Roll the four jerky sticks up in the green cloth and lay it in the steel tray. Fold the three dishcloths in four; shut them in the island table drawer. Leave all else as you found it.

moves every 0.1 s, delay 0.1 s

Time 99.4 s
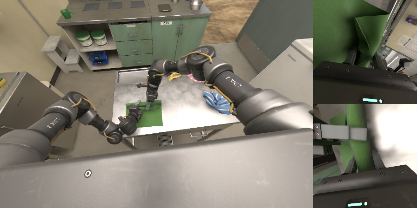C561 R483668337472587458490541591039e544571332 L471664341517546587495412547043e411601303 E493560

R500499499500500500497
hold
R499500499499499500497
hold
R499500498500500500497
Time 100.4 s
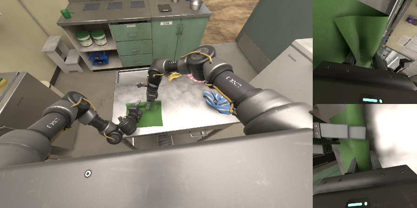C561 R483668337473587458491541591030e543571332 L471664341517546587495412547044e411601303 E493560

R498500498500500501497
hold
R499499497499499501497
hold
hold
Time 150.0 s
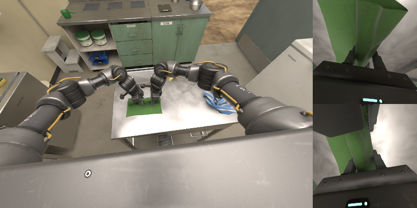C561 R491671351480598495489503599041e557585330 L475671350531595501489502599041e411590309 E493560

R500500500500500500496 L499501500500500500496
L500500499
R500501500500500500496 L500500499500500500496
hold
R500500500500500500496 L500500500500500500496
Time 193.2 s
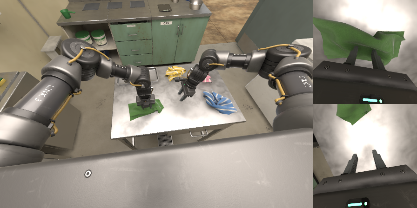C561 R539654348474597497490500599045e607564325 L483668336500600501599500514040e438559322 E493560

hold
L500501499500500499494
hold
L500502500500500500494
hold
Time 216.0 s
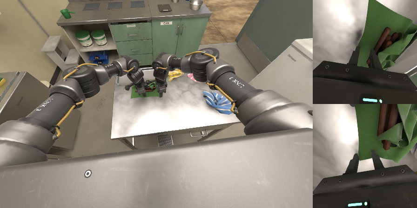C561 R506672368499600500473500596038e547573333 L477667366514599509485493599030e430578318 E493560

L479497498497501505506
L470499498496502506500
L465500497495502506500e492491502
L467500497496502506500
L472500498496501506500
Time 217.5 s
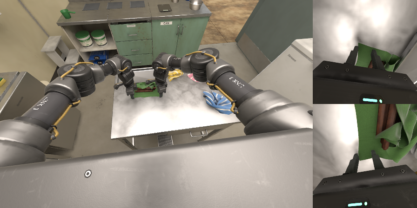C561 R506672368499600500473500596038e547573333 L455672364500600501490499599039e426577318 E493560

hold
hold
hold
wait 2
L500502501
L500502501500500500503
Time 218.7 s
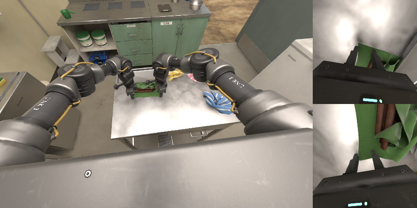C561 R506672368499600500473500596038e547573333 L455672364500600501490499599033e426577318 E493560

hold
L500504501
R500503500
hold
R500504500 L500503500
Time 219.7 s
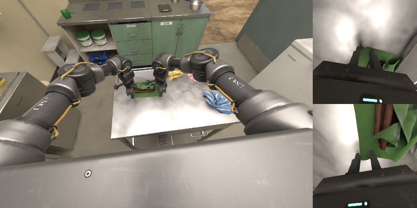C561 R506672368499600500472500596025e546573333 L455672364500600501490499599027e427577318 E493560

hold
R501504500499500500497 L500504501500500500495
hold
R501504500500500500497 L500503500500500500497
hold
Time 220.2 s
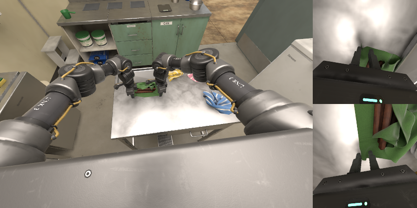C561 R506672368499600500472500596020e547573333 L455672364500600501490499599020e427577318 E493560

R500503500500500500497 L500503500500500500497
hold
R500504500 L500504501500499500497
L500503501
hold
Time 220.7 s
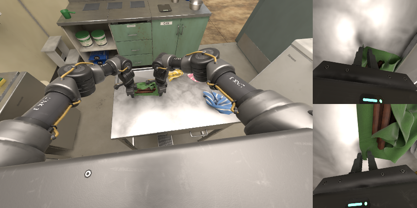C561 R506672368499600501472499596017e547573333 L455672364500600501489499599014e427577318 E493560

R500503500
hold
R500504500499500500500
L500504500500500500503
hold
L500503500
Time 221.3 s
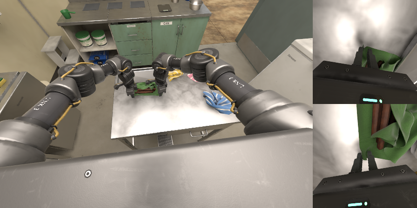C561 R506672368499600500472500596017e546573333 L455672364500600501489499599017e427577318 E493560

R501503500 L500503500499500500497
hold
R500504500
hold
hold
R500503500 L499504501
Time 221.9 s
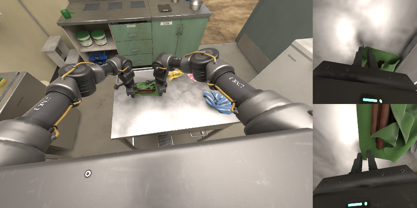C561 R506672368499600500472500596017e546573333 L455672364500600500489500599014e427577318 E493560

hold
hold
R500504500 L500503500
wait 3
L500504500
R500503500
hold
L500503500
R500504500
hold
hold
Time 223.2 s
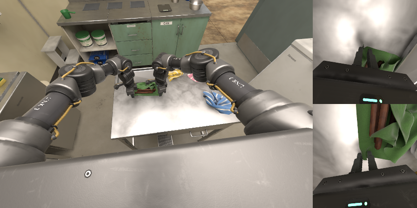C561 R506672368499600500472500596017e546573333 L455672364500600500489500599014e427577318 E493560

hold
R500503500 L500504500
hold
hold
R500504500 L500503500
hold
hold
hold
R500503500 L500504500
hold
hold
R500504500 L500503500
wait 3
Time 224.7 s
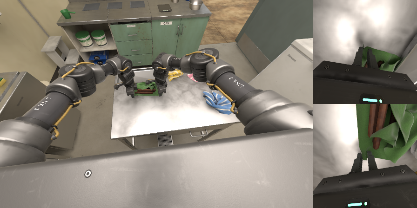C561 R506672368499600500472500596017e546573333 L455672364500600500489500599014e427577318 E493560

R500503500 L500504500
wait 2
R500504500 L500503500
hold
R500504500500500500494 L500503500500500500496
hold
R501503500 L500504500
hold
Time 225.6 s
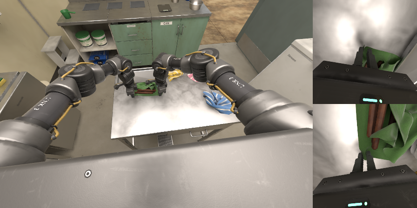C561 R506672368500600500472499596011e547573333 L455672364500600501489499599011e427577318 E493560

R501504500499500500497 L500504500500500500497
R500504500499500500497 L499503500500500500497
R500503500500500500497 L499503500500500500497
hold
R501504500 L500504501
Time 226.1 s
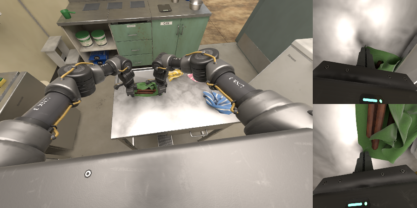C561 R506672368499600500472499596002e547573333 L455672364500600501489499599002e426577318 E493560

hold
L500503500
hold
hold
L500504500
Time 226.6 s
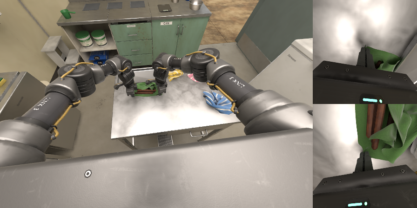C561 R506672368499600500472499596002e547573333 L455672364500600501489499599002e427577318 E493560

R501503500
hold
hold
R500504500 L499503500
hold
hold
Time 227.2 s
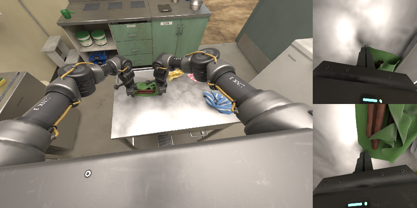C561 R506672368499600500472499596002e547573333 L455672364500600501489499599002e426577318 E493560

hold
R501503500 L500504500
hold
hold
R500504500
L500503500
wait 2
L500504500
hold
R501503500
hold
L500503500
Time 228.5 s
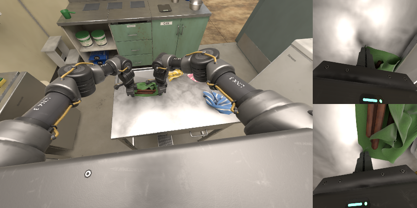C561 R506672368499600500472499596002e547573333 L455672364500600501489499599002e426577318 E493560

R500504500
hold
hold
hold
L500504500
R500503500
hold
hold
R500504500
L500503500
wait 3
R500503500 L500504500
hold
hold
R500504500
L500503500
hold
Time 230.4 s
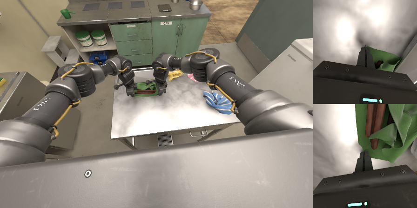C561 R506672368499600500472499596002e547573333 L455672364500600501489499599002e426577318 E493560

hold
L499504500
R500503500
hold
L500503500
R500504500
hold
hold
L500504500
R500503500
hold
hold
R500504500
L499503500
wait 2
R501501500501505500500 L499501498501501500500
R501498500504510500500 L500498495503501500500
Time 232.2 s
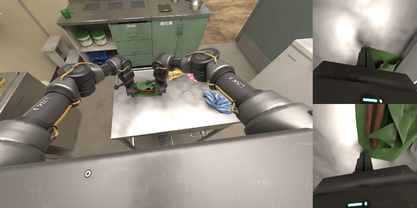C561 R506672368499600501473499596002e547573333 L455672364500600501489499599002e425577318 E493560

R501495499505512501500 L500495493505500501500
R501493497506511501500 L500492492506500501500
R501492494505507501500 L501491491505500501500
R501492493505503501500 L501492490505500500500
R501492491504501500500 L501493490504500500500
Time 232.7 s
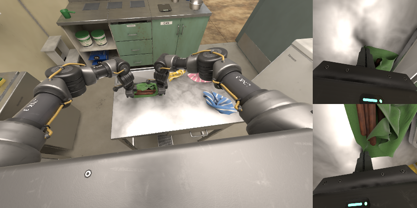C561 R507669366499600509489491599002e556572334 L456669360499600510490490599002e414577316 E493560

R502493490504500500500 L501493489504500500500
R501492488504500501500 L501493489504500501500
R502492487504500501500 L501492488504500501500
R502491487504500500500 L501492489504500500500
R502491489504500500500 L501491489504500500500
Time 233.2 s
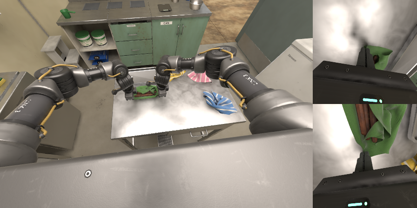C561 R507666360498599517489483598002e562571334 L456665355498599517490483598002e408576314 E493560

R500491491504500500500 L500492490503500500500
R501492491 L501491491503500501500
R502491491502500500500 L501490492e496493501
R502490492 L501490492502500500500e497490502
R501490492502500500500 L501490492e496486503
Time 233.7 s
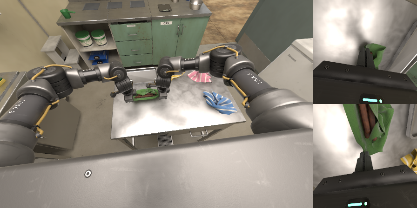C561 R508661355498597522489478597002e565569335 L457661350498597522490478597002e404574314 E493560

R501490492 L501490492501500500500e498487503
R500489493502500500500 L500488493502500501500e499487503
R501489494 L500489494e500488503
R501493496 L500493496
hold
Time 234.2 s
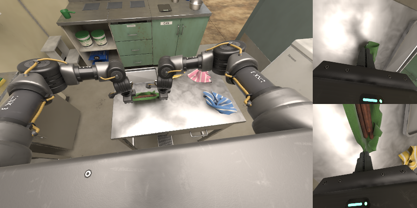C561 R508656352498597525489475596002e566566336 L457655347497597525490475596002e404568315 E493560

R500499500
L500500500
hold
hold
hold
L501499499
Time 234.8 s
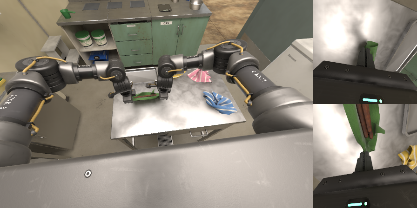C561 R508655352498597525489475596002e566566336 L457655346497597525490475596002e404568315 E493560

hold
hold
hold
hold
hold
R500496499499500500500e501491502 L500496499499500500500
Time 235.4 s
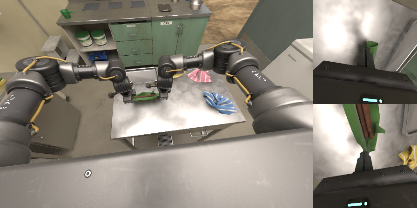C561 R508655352498597525489475596002e566566336 L457655346497597525490475596002e404568315 E493560

R500492499497500500500e499486503 L500492499497500499500e501486503
R500489499496500500500e498484503 L500489499496500499500e501482504
R500488498496500500500e498484502 L500488499495500499500e501482504
R500488498496500500500e497484502 L500489498495500500500e502485503
R500489499495500499500e497484502 L500489499496500500500e503485503
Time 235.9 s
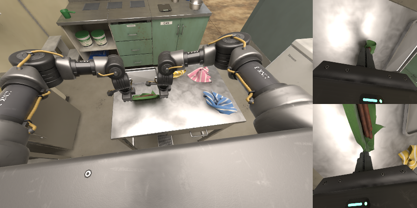C561 R508651351498598519489480597002e565559337 L457651346498598519490481598002e404560317 E493560

R500489499495500499500e497485502 L500489499496500500500e501485502
R500489499495500500500e498485501 L499489499495500500500e503484503
R500489499496501500500 L500489499495500499500e502484502
R501489499496501499500 L500489499495500499500e502484502
R500488498495500499500 L500489499496500500500e503486502
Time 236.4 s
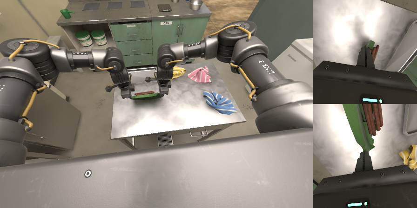C561 R508646351499599512490488599002e564552337 L457646345499599511490489599002e406553318 E493560

R500489498495500500500 L500489499496500500500e504486502
R500489499496500500500 L500489499495500500500e504488502
R500488499496500500500e498486500 L500489499495500499500e501489501
R500489499495500499500e496484501 L500490498495500499500e502491501
R500489499496500499500e496484500 L500489500496500499500e502488501
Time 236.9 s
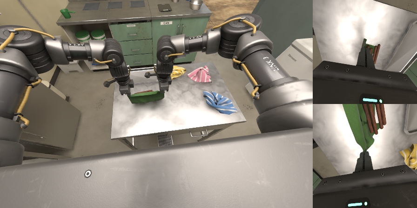C561 R508640350499600504490496599002e563546337 L457640345500600503490497599002e407546319 E493560

R500494499e499492501 L500493500
R500498499499500500500e501497501
hold
R501500500
hold
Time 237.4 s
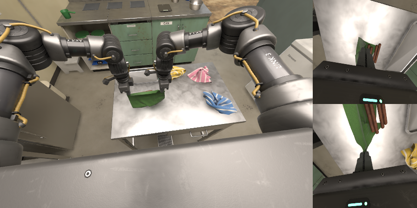C561 R508638350499600500490499599002e563545338 L457638345501600500490500599002e407545319 E493560

hold
hold
L499500500
hold
L499501500
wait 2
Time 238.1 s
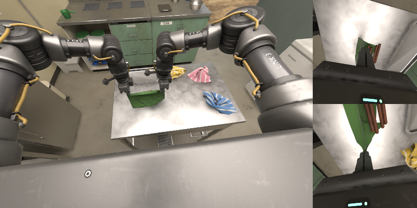C561 R508638350500600501490499599002e563545338 L457638345501600500490500599002e407545319 E493560

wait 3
R500494501501500500500 L500493501501500501500
R500488502e499485499 L500487502e501485500
R500484502502500500500e498478499 L501484502502500501500e503478499
R500484502502500500500e499481498 L500484501e500480499
R500484502502500500500e501485499 L500483501502500500500e499485498
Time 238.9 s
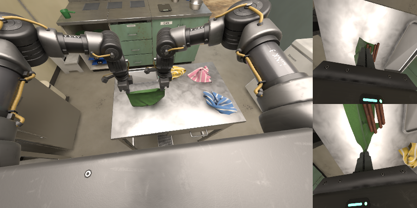C561 R508633351500600503490497599002e563538337 L457633345500600503490497599002e408538318 E493560

R500484502502500500500 L500484502502500500500
R499483502 L500484502502500501500
R499483502502500500500 L500483502502500501500
R500483501 L501482501
R500483501502500500500 L500483501502500500500e501483497
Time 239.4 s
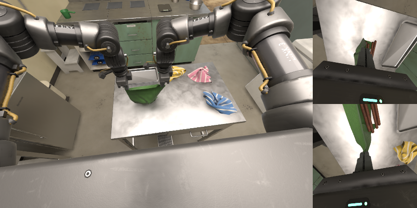C561 R508625352499600506490494599002e563532336 L457625346499600506490494599002e407532317 E493560

R500483501502500500500e501482496 L500483501502500500500e502476496
R500482501502500500500e499476495 L500482500502500500500e501478495
R500481501503500500500e500478495 L500481500503500501500
R500482500504500500500e502483496 L500482500504500501500
R500482500505500501500e504485496 L500482501505500501500
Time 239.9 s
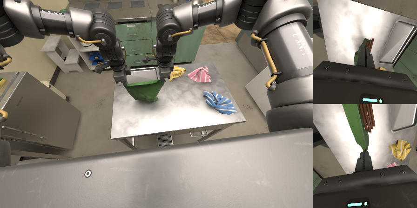C561 R508616352499599510490490599002e564522334 L457615347498599510490490599002e408522315 E493560

R500481501505500501500 L500481502505500500500
R500480502505500501500 L500480502505500500500
R500480501505500500500 L500480501505500501500
R500480501505500500500 L500480500505500501500
R500480500504500500500 L500480500505500501500
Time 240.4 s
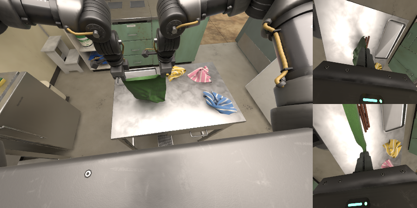C561 R508606353498598519490481598002e565515332 L457606348497598519490481598002e406516313 E493560

R500480500504500501500e501479492 L500480501505500501500e501479491
R500481500505500501500e499475489 L500481500504500501500e504475490
R500487500e498482492 L500487500e503481492
L500494499501500500500
hold
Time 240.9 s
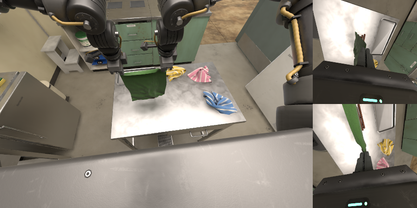C561 R508597353497597526490474596002e565507329 L457597348496597525490474596002e407507310 E493560

hold
L500501501
hold
hold
hold
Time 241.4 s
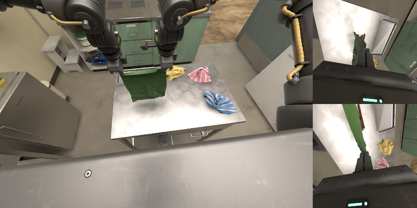C561 R508597353497597526490474596002e565507328 L457597348497597526490474596002e407507309 E493560

hold
L501500500
hold
hold
hold
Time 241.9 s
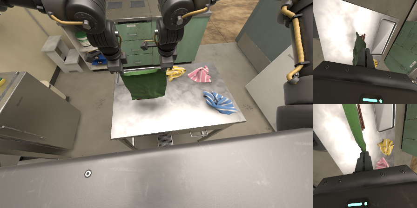C561 R508598353497597526490474596002e565507328 L457597348497597525490474596002e407507309 E493560

hold
hold
hold
hold
hold
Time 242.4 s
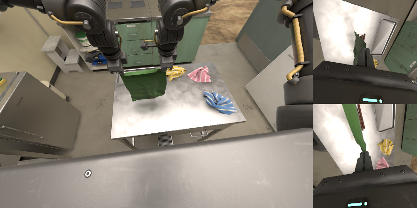C561 R508597353497597526490474596002e565507328 L457597348497597526490474596002e407507309 E493560

hold
hold
hold
hold
B500500499
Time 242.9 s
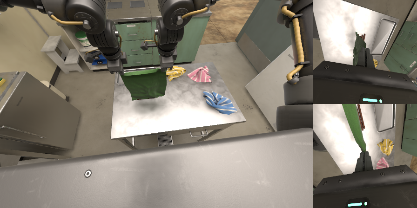C561 R508597353497597526490474596002e565507328 L457597348497597526490474596002e407507309 E493560

B500500491
B500500476
R502500500 B500500460
R504500500 B500500447
L504500501 B500500438
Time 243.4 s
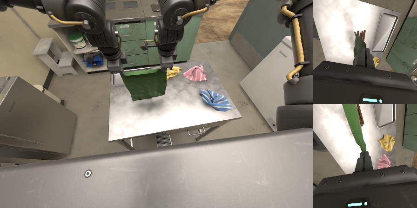C561 R508597353497597526490474596002e569507327 L458597348497597526490474596002e410507311 E493560

R503499500 B500500432
B500500434
L500499499 B500500439
B500500447
R498500499 B500500461
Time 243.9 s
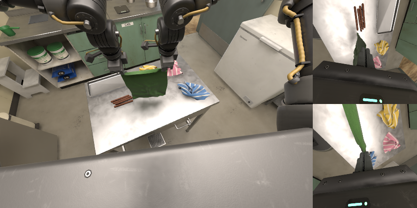C561 R508597353497597526490474596002e568507327 L458597348497597525490474596002e409507311 E493560

L498500499 B500500476
L497500499
R497500500 L496500499
hold
hold
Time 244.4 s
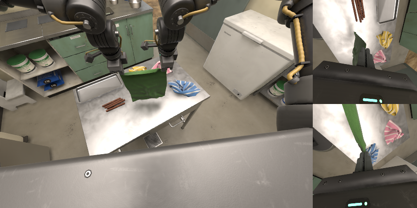C561 R508597353497597526490474596002e565507329 L457597348497597526490474596002e407507309 E493560

hold
hold
hold
hold
hold
